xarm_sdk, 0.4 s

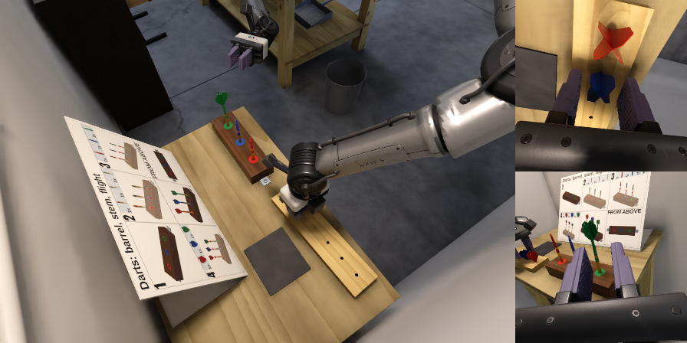R 425 -46 157, 83 54 15, 55 -84 0, 24. L 490 377 58, 0 0 -100, -100 -10 0, 43. Camera 686 592 702, -21 -47 -86, -86 50 -6
right.set_servo_cartesian([424.9, -45.6, 156.6, 1.0, -81.4, -147.7])
right.set_gripper_position(220)
left.set_servo_cartesian([489.7, 377.1, 58.4, 179.8, -0.1, -84.4])
left.set_gripper_position(386)

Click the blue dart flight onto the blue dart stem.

right.set_servo_cartesian([424.9, -45.4, 156.6, 1.0, -81.4, -147.6])
left.set_servo_cartesian([489.7, 377.3, 51.9, 180.0, -0.1, -84.4])
left.set_gripper_position(196)
